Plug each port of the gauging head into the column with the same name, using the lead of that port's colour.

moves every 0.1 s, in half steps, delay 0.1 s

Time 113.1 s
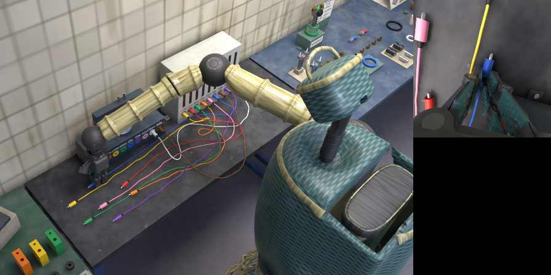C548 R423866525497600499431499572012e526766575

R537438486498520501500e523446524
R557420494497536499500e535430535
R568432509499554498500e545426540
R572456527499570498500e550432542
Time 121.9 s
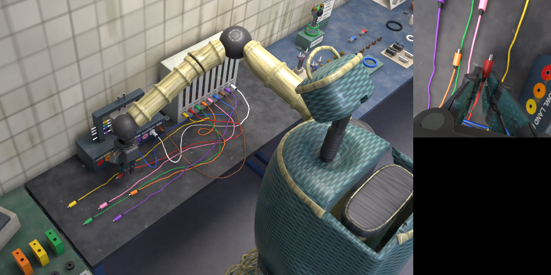C548 R450851527497600498437500578012e543748592

R482488491500572500500e487472473
R482492491500572500500e484478472
R482496491500572500500e484480472
R482498491501570502500e484480470
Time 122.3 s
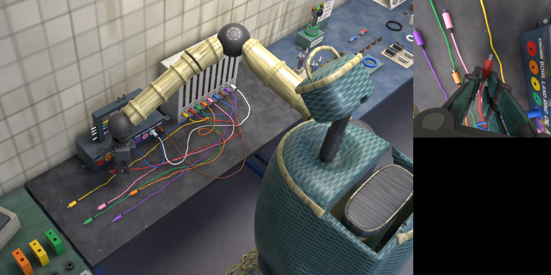C548 R446848525496600499487500599012e540742587

R483498493503570501500e486480469
R483500493500568500500e483484468
R482504496500562500500e484488470
R481510500501554502500e483494474
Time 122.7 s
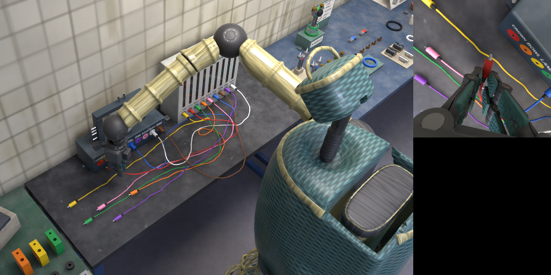C548 R442847523496600502539500592012e536738580

R482514502501546502500e484500478
R483520506500536500500e486508484
R484528509500526500500e485516488
R486524509e489516493
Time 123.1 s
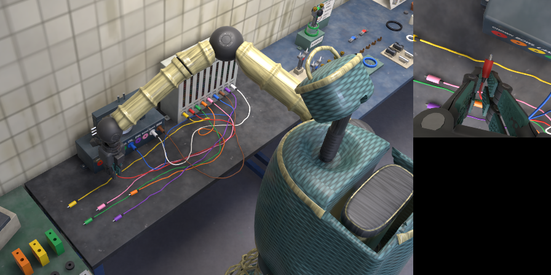C548 R438851524497600503569500573012e533738575

R491518505501504502500e493514498
R497510503e497506499
R501502502500500500500
R500500500
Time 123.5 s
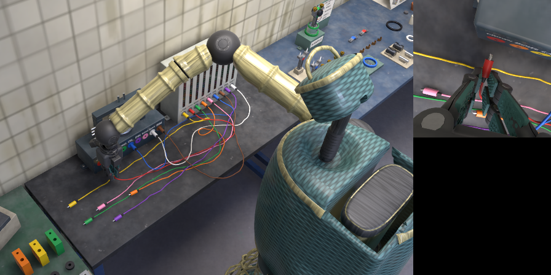C548 R436855525497600503573500568012e531741574

hold
hold
hold
R490498509497500499500
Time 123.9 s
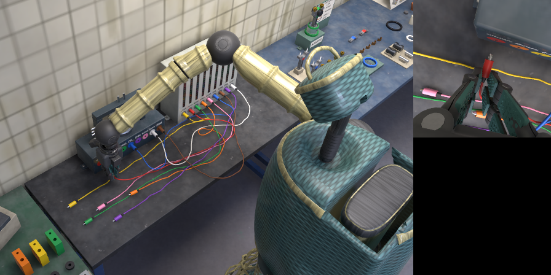C548 R436855525497600503573500568012e531741574

R483498518497502497500
R483500518497502497500
R487500513
R490498509
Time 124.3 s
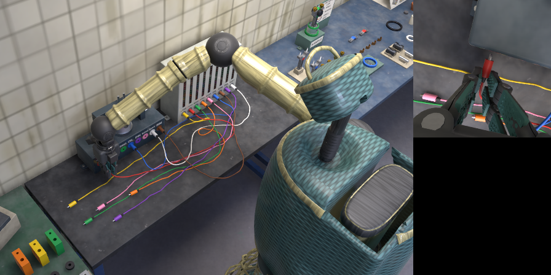C548 R433855528499600501574500568012e531743575

R490498509
R490498509503500501500
R489498512503500503500
R486496515504500505500e499504503
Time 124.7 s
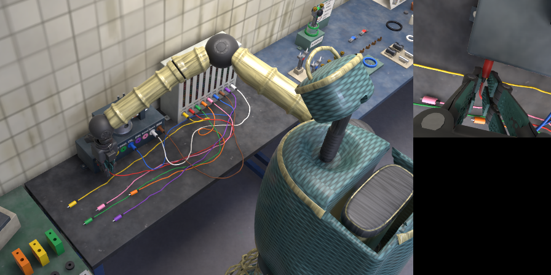C548 R431855530499600502574500568012e530744574

R485496518
R485496518
hold
hold
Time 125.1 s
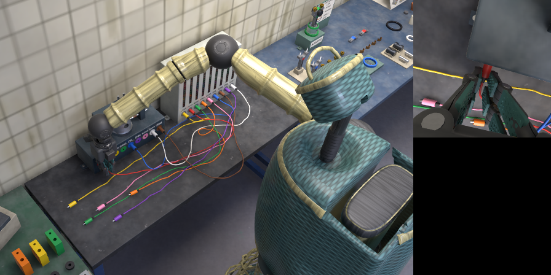C548 R430855531499600502573500568012e530746575

R494496506
R500496500503500503510
hold
hold
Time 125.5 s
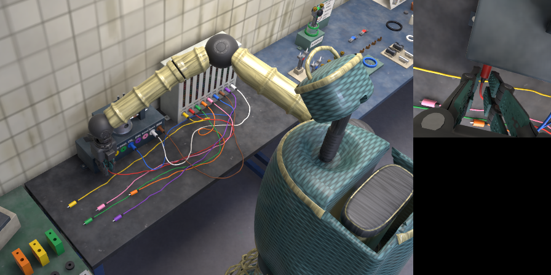C548 R430855531498600502573500568023e530745575

hold
R502496499
R505482496501498502500
R510466492500494500519
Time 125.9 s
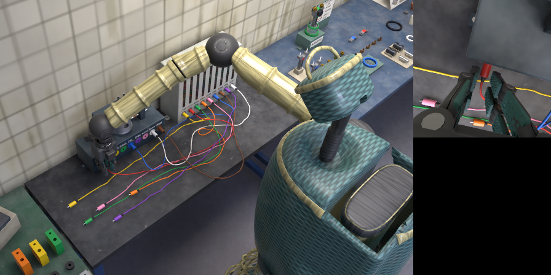C548 R430854531497600503573500568022e530744575

R525456485500474500500e520472515
R539454479500450500500e528472527
R547468478499436498500e530484534
R548484480499430498500e526498535
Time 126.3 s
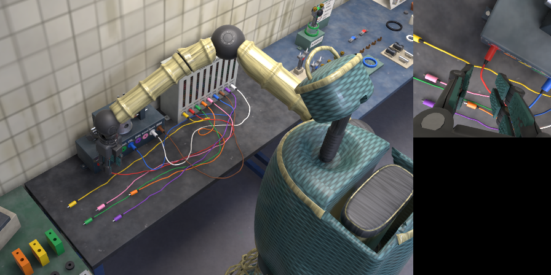C548 R437845527496600503553500585041e535737578

R547498482499428498500e525506536
R547504482499428498500e521510533
R547508484499426498500e521510531
R545510483497426499500e518516530
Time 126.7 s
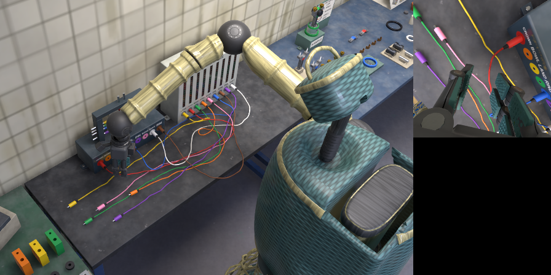C548 R447844524496600501501499600041e540738585

R543514484497432499500e516518528
R540518487499438498500e512520523
R534520487500444500500e508520518
R529524486500452500500e505522515
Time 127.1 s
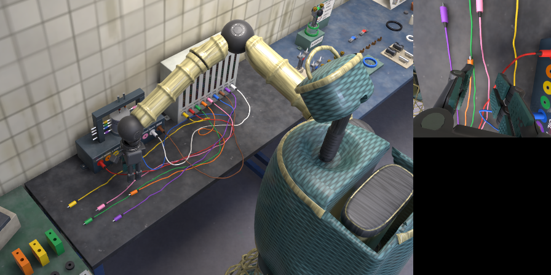C548 R456847520497600498452500588041e544741591

R522530491499464498500e501522510
R515536495500476500500e498524507
R509534497500488500500
R504524499
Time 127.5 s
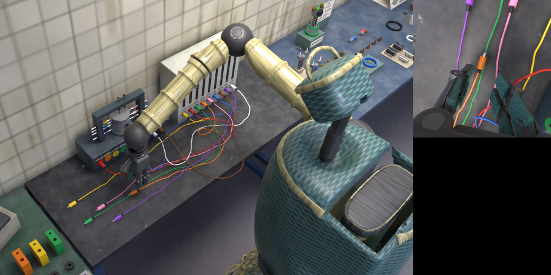C548 R461854519497600497432500573041e544746593

R499510498
R499502498500500500500
hold
hold
R506514498501506497480
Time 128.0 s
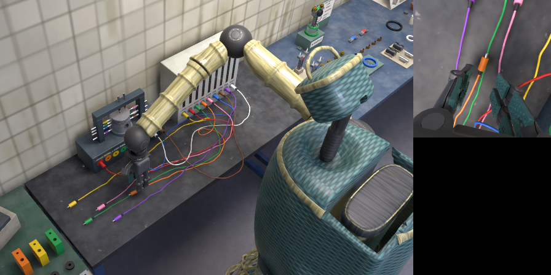C548 R461857518498600497431500573042e543748593

R511528494503510497500
R506534494e486516490
R501530497502502499500e491522497
R502522499e493518498
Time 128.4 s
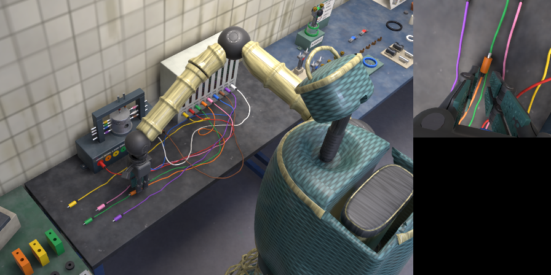C548 R462862517499600499435500576021e541749592

R500514500e497506499
hold
R500500500
R500498500500500500478
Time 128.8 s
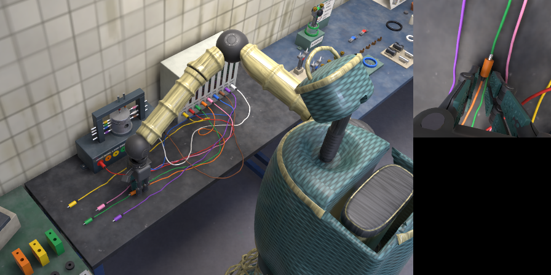C548 R462865517499600499435500576021e541752591

hold
R500500500
hold
hold
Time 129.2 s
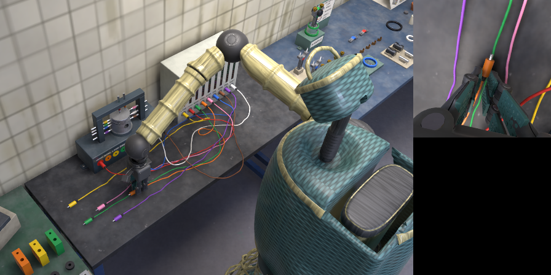C548 R462865517499600499435500576012e541751591

hold
R500490500
R500478500
R500470500
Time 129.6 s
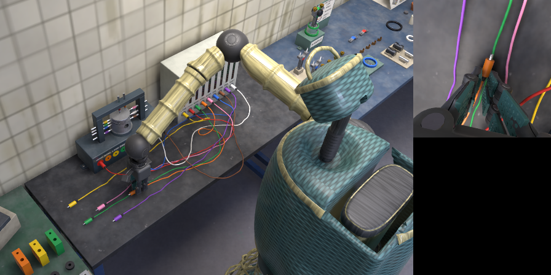C548 R462865517499600499435500576012e541751591

R502470499
R499478498
R499486498e503498503
R499492498
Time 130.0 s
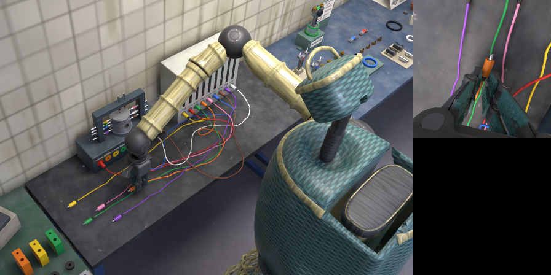C548 R462858518499600499435500576012e542747591

hold
hold
hold
R500484500500502500500
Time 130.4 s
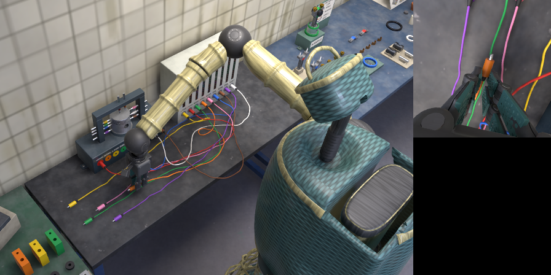C548 R462857517499600499435500576012e542747592

R497466503500510500500
R490458508501528497500e504474494
R482460510503548495500e498476488
R475470515503562495500e494476483
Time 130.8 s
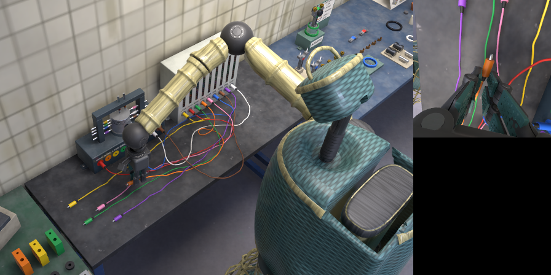C548 R461851519500600500447500585012e543743591

R472480516503568495500e491480480
R474488517503570495500e489486480
R474492517503570495500e490490482
R472496518501570496500e491492484
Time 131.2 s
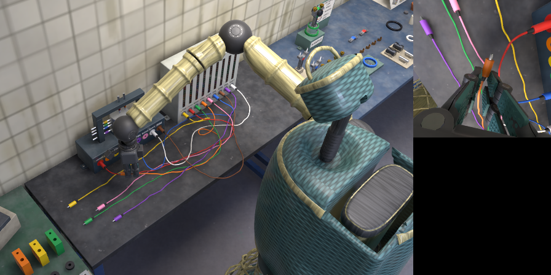C548 R456847522504600500490500599012e541739587

R472498518499568496500e491494486
R474502517499564496500e492500490
R474506517499560496500e491506490
R474510517499552496500e491508492
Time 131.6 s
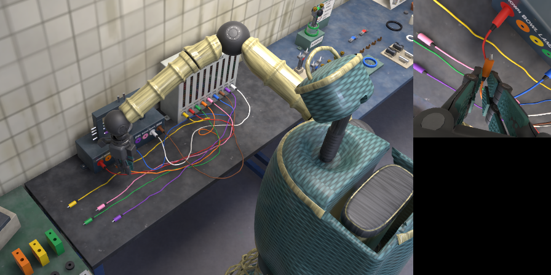C548 R449847526507600496545500589012e539738584

R477514518499544498500e492508494
R478522518500532500500e491516497
R480526517500522500500
R485526513500512500500
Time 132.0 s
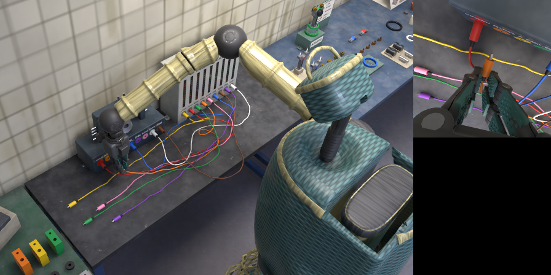C548 R444850529508600494568500573012e537741583

R492518509
R499508503
R500502500500500500500
hold
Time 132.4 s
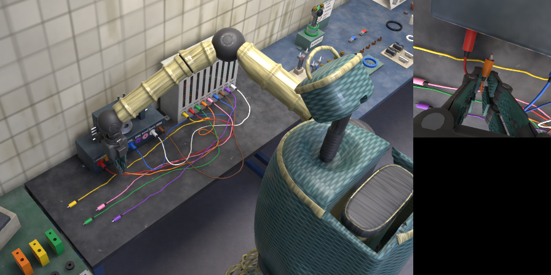C548 R442854532507599493572500569012e536743582

hold
hold
R492498509
R482498516498502501500
R482500516
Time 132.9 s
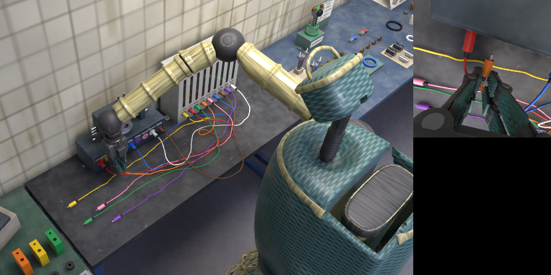C548 R442854532507599493572499569012e536744582

R487500513
R490498509
R490498509503500501500
R490500509506500506500e501492497
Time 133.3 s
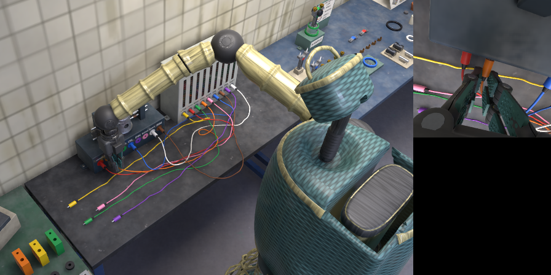C548 R438854536507599492573500568012e535746582

R491498511513500513500e503480495
R489496512515500514500
R486494515515500514500
R486494515
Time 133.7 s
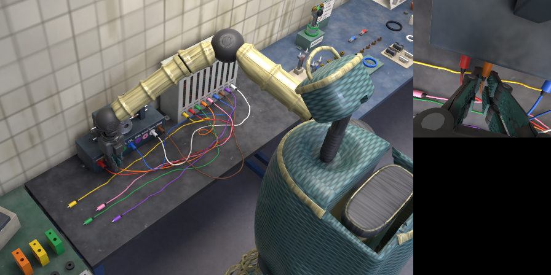C548 R437854536502600498573500568012e535743581

R489494512506500506500
R489492512
hold
hold
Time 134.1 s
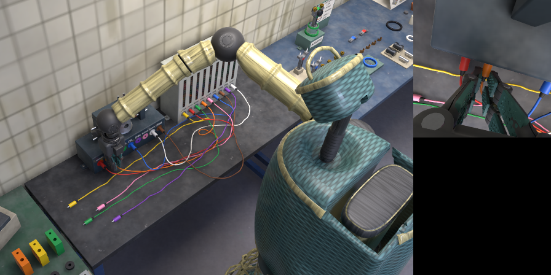C548 R437855537500600501573499568012e535741580

R496494506
R501494502504500505510
hold
R502494499
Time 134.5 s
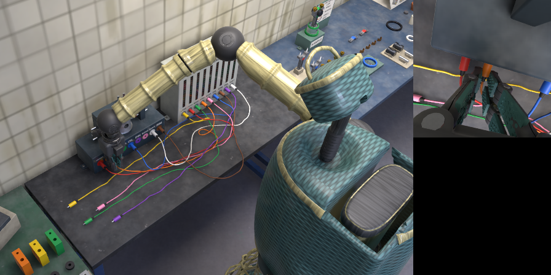C548 R437854537499600502573500568015e535740580

hold
R499498498
R503484497501498502500
R505466490500494500519e509482503
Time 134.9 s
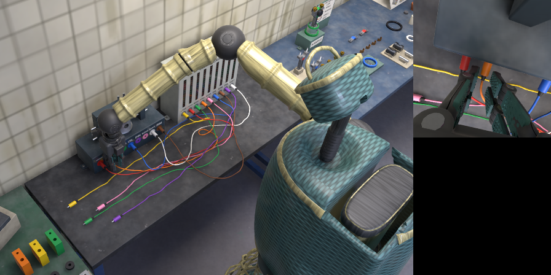C548 R437853537498600503573500568022e535739579

R506454473500474500500e509484503
R502454455500450500500e504488499
R499470446500436500500e496502495
R494486443498430501500e487518494
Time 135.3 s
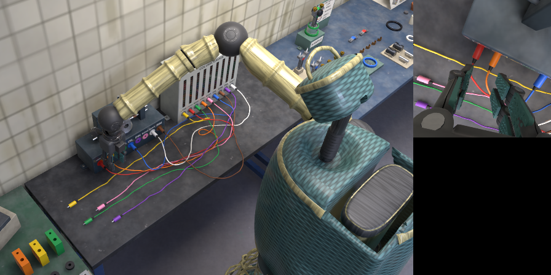C548 R438845531497600502558500582041e537735579

R492500444497428499500e482528491
R491506446500428500500e479530488
R493510446500428500500e479534488
R494510445500428500500e479536488
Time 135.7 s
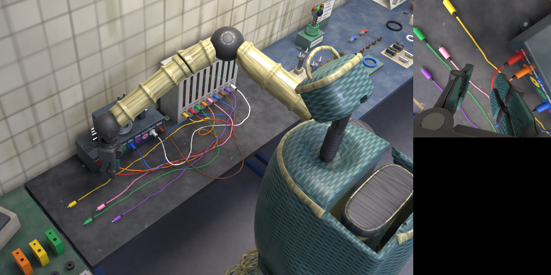C548 R436844519496600500507500600041e534740578

R494514449500432500500
R492518452498436501500
R492522458498444501500
R495526466500454500500e483534487
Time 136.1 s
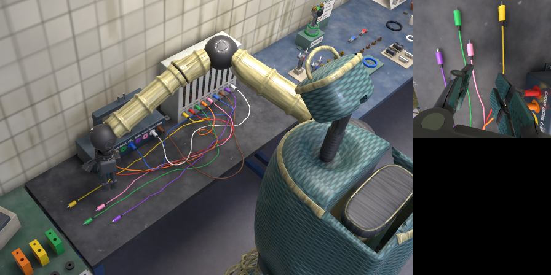C548 R435847508497600498456500590041e529747574

R496532474500464500500e487536492
R498536480500474500500e486532490
R497532491
R499522496500496500500
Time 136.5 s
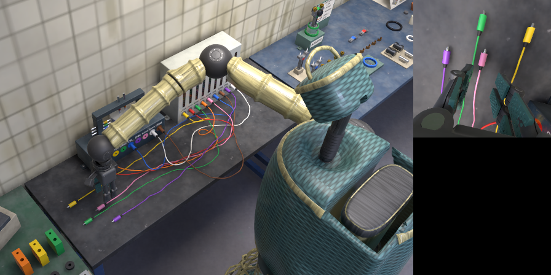C548 R434853502498600497434501575041e526754571

R500510500
hold
hold
R503514497501500502476
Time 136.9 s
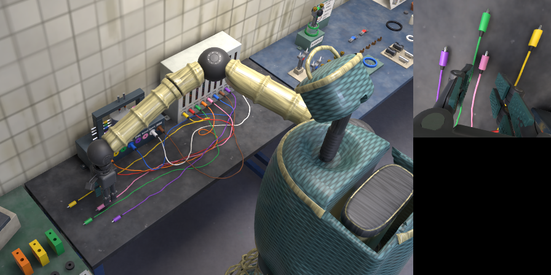C548 R434857501498600497431501572042e525756571

R506528494
R504532494
R499526498
R500518500e499518503
